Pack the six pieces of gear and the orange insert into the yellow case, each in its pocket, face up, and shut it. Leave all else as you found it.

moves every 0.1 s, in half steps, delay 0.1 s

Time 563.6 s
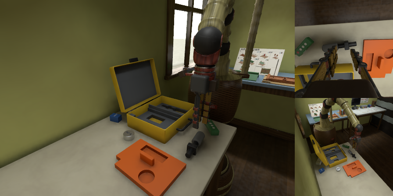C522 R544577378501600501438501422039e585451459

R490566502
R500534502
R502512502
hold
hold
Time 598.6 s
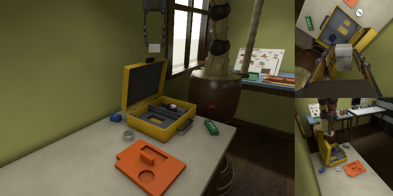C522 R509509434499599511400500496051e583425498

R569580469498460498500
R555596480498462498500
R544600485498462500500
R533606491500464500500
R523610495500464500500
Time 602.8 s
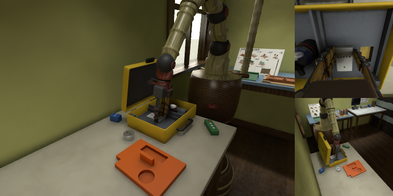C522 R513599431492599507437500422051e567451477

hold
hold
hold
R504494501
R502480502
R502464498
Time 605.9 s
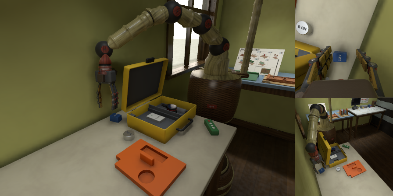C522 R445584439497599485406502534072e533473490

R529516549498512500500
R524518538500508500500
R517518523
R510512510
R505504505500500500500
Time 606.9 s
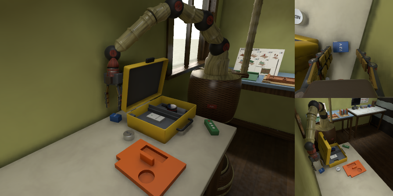C522 R451590448496599484409503541072e536467496

R511522494
R511536496
R508534498
R504530501
R502520502
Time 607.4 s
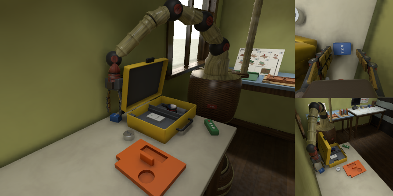C522 R452598447496599485409503541072e535470495

R502510502
hold
hold
R504494501500500500474
hold
hold
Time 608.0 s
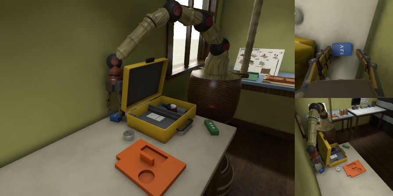C522 R452600447496599485409503540072e534472494

hold
hold
hold
hold
hold
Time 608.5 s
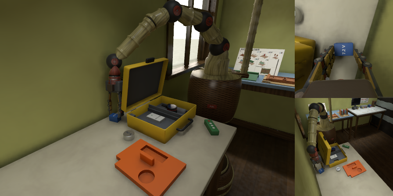C522 R452600447496599485409503540055e534472494

hold
hold
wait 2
R498482498
R492464493
R481444475500502500500
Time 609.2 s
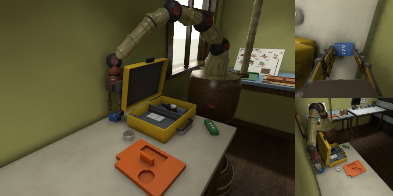C522 R452599447496599485409503541055e534472494

R471432457500504500500
R469424439500506500500
R475418430500506500500
R495414426500506502500
R515410427498508502500
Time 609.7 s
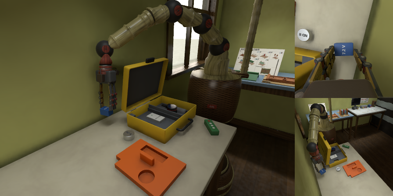C522 R445582434496599485410503544055e534472490

R537412431498508502500
R550414434498508500500
R561422438500508498500
R568428443500510498500
R579438447500510500500
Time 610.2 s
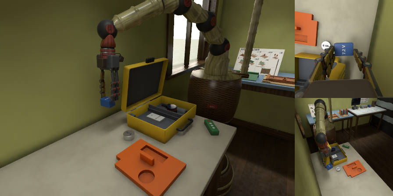C522 R455561416494599485414502551055e543464483

R590450451500508500500
R604472460500508500500
R608492471500508498500
R609514483500508498500
R605532496500508498500
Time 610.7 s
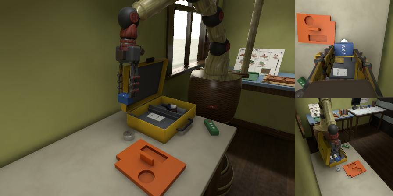C522 R479554406492599486418502557055e558450480

R597552512500508500500
R583564527500508500500
R563576546
R541580557500504498500
R519580561
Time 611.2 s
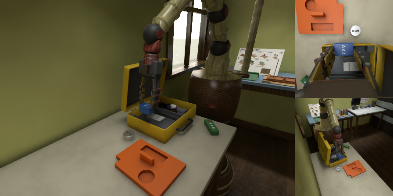C522 R499571411491599486422502562055e568444482

R506574556
R501562543
R499550527
R501538514
R502530508
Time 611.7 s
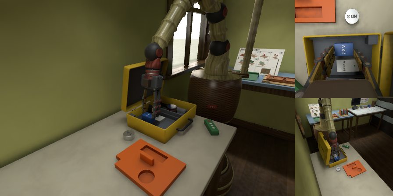C522 R500588422492599486422503563055e564448483

R503516504
hold
hold
R502494502
hold
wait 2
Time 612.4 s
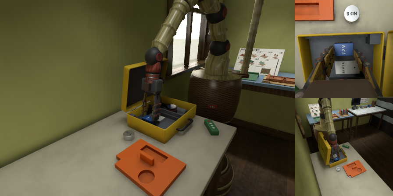C522 R500592422492599486422503563055e563451482

R500500502500502500500
R500504500
R500508500
R502508500
R502508502
R502508502
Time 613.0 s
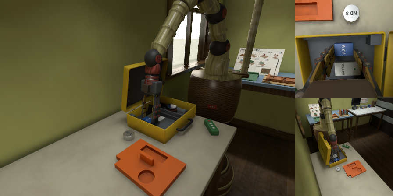C522 R500594422492599486423503564055e562452482

R503512504
R502496502500500500500
hold
hold
hold
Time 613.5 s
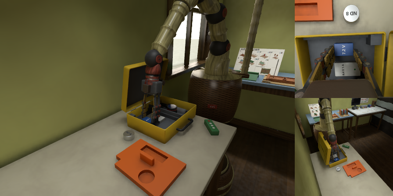C522 R499594422491599485423503564055e562452482

hold
hold
R505492503502500500500
R502490502
R502490500
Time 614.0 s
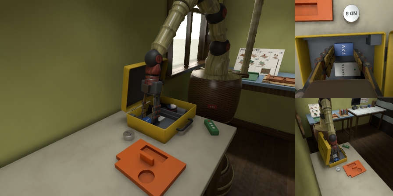C522 R500594422492599486423503564055e562452482

hold
hold
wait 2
R503496504500498500500
R505500503
R505504503
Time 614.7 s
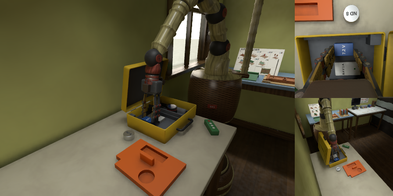C522 R500593422492599486423502563055e562452482

R504506501
R502506502
R502508502
R502508502
R502508502
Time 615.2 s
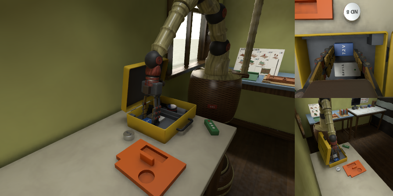C522 R500595422492599486422502563055e561453481

R502506502
R502508502
R502508502
R502506502
hold
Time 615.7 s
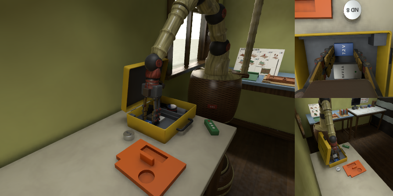C522 R500599422492599486422502563055e560455480

hold
R502496502
hold
hold
hold
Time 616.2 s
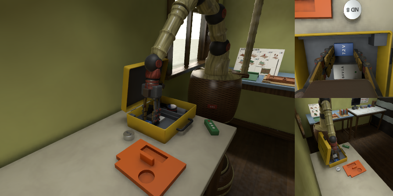C522 R500599422492599486422503563055e560455480

hold
hold
hold
hold
R502496502500500500510
R502496502500500500509
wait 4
R502492502
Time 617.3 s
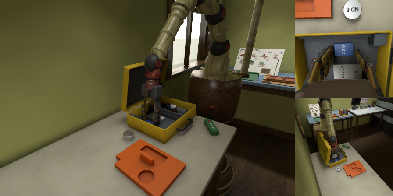C522 R500599422492599486422503563064e560455480

R502480502
R504464499500504500500
R505448493502516500500
R508444482504530497500
R508450468504542497500
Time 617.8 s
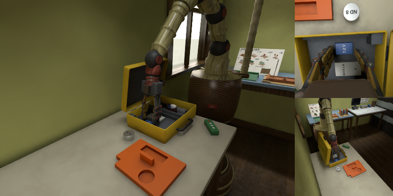C522 R500593422492599487425503566064e562452481

R510464459504550497500
R509474455504552497500
R507480456503552495480
R506486460503552495500
R506490460503554495500
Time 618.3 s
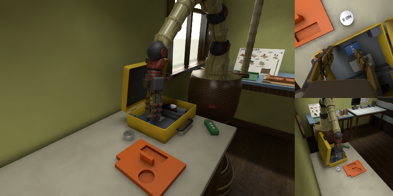C522 R502585412491599494458502591064e566451476

R508490460503554495500
R506488460501552496500
R506488462499552496500
R506488462499550496500
R505488466499542496500
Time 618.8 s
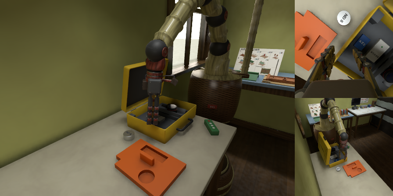C522 R503583401493600500504500600050e565457469

R506492472499534496500
R505492476500530498500
R505490476500530498500
R505490476500528498500
R505492474498528498500
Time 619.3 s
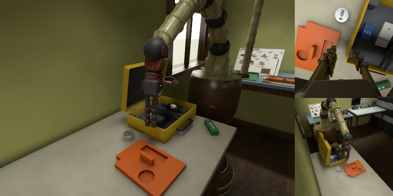C522 R503581394497600502536500593044e564461464

R506492472498528498500
R506494470497528496500
R506498468497528496500
R506504468500526498500
R507514474500520498500
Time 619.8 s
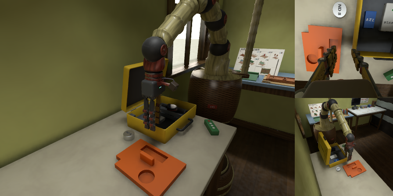C522 R504580386499600501558500582044e563465461

R505520485498514500500
R503514495
hold
R503494504500500500500
hold
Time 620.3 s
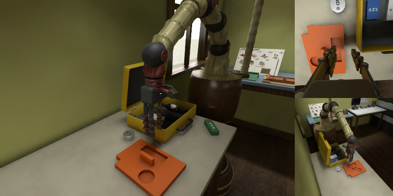C522 R504584382500600500566500575044e563469458

hold
hold
B502500500
B508500500
B515500500
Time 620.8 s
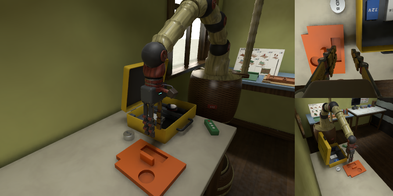C522 R504584382500600500566500575044e563470458

B522500500
B527500500
B530500500
B531500500
B529500499
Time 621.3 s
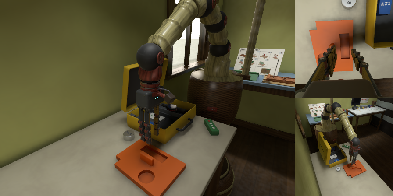C522 R500584371500600501566500575044e559470447

B525500499
B518500500
B510499500
hold
hold
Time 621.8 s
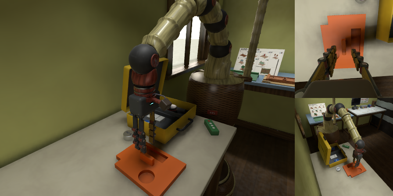C522 R496584361500600501566499575044e555469438

hold
hold
hold
R504510499
R506524499
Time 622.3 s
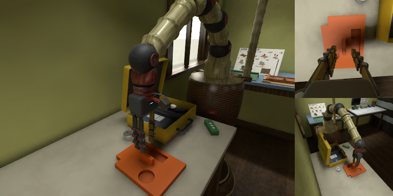C522 R496584362500600501566500575044e555470437

R506542499
R504552497
R504554499
R504546501498500500482
R502532502
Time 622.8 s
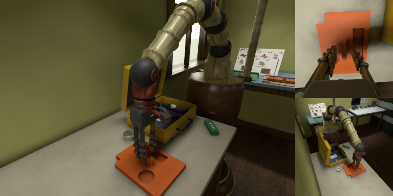C522 R497595361500600501566499575044e553476435

R503520504
R502508502
hold
hold
R502496502500500500474
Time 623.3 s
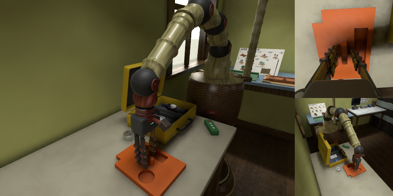C522 R497601361500600500566500575035e552479434

hold
hold
hold
hold
hold
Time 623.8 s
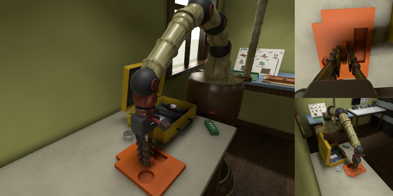C522 R497601361500600500566500575016e552479434

hold
hold
R503478504
R504456509
R501426526
R502408549
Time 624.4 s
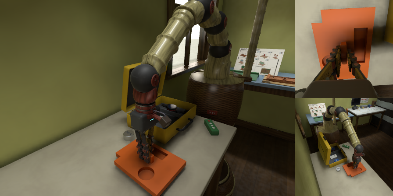C522 R497596362500600500566500575015e553476435

R502402569
R507410584502498502500
R521438598
R534466605504498501500
R538486613504498501500
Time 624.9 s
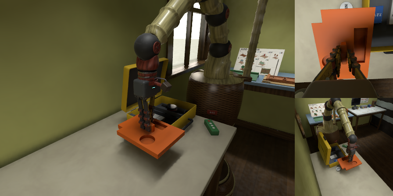C522 R499577382499600500566501575015e558455449

R532492616504498501500
R525494619504498501500
R518492615
R517494599504498499500
R515496583504498499500
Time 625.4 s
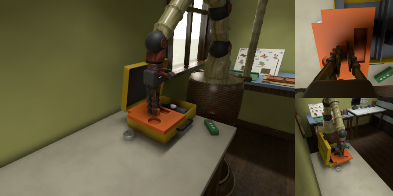C522 R505576410497600501564501577015e565441465

R514500565
R513502552
R510508537
R507514525
R505512513
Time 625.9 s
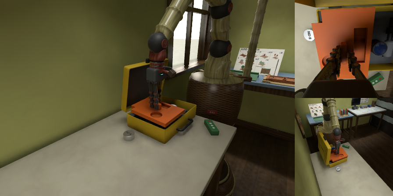C522 R508578424498600503564500577015e567437472

hold
R502496500500500502500
hold
R504494501
hold
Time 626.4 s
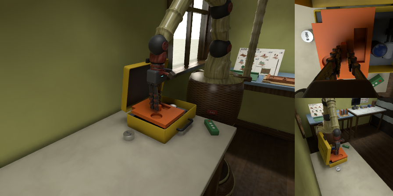C522 R508580425497600503564499577015e567437472

hold
R502496502
R501500504
R500502508
R500504510
R500504508
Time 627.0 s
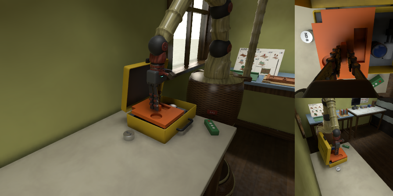C522 R508580426497600503564499577015e566437472

R501506504
R502506500
R502506498
R502506498
R502508500
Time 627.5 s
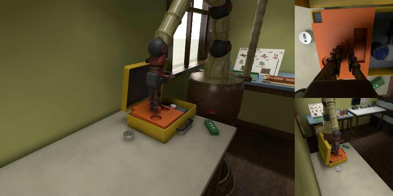C522 R507583426497600503564499577015e565439472

R502506500
R504504501
R504502501
R505502503
R505504503
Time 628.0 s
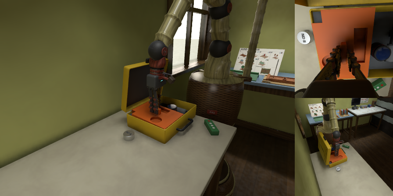C522 R508585426497600503564500577015e564440471

R505506503
R502508502
R502508502
R500506502498500498500
R500506502497500496500
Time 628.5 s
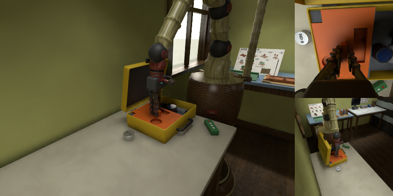C522 R508588426497600503564499577015e563441470

R498504502497500496500
R501506504497500496500
hold
hold
hold
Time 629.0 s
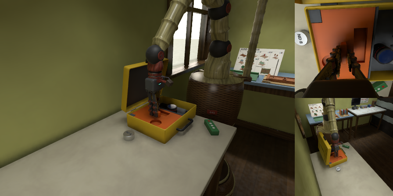C522 R507590426500600500564500577015e561442470

R502496502500500500500
hold
hold
hold
R502496502500500500510
R502496502500500500508
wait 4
R502494500
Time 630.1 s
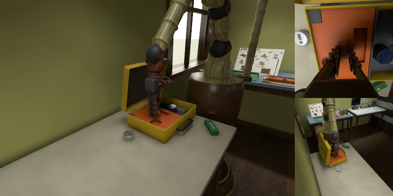C522 R507589426500600500564499577023e561442471

R502478500
R504460499
R506446501
R516448501500496500500
R540466498500490500500
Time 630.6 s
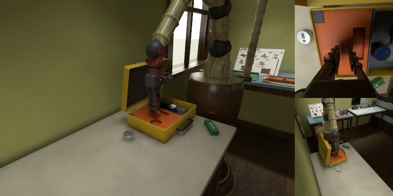C522 R507583426500600500564500577023e564439473

R570488493500484500540
R600506491500478500540
R614514488500472500540
R621518491500466500540
R618518489500462498540
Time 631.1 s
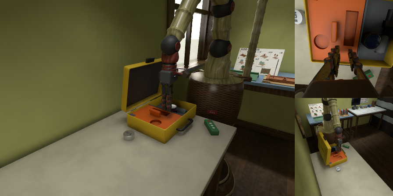C522 R526581424500600500551500586023e575434474

R618520489500460498540
R614522490500462498540
R609522492500464498540
R599518494500470498540
R582514493498476498540
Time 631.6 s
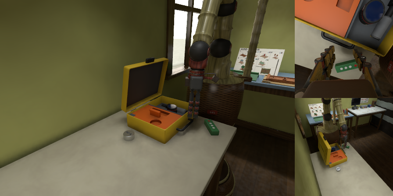C522 R555587421499600501521499598059e587432471

R571512495498482498540
R562512495500484498540
R556516496500486498540
R542524497500490498538
R527526501
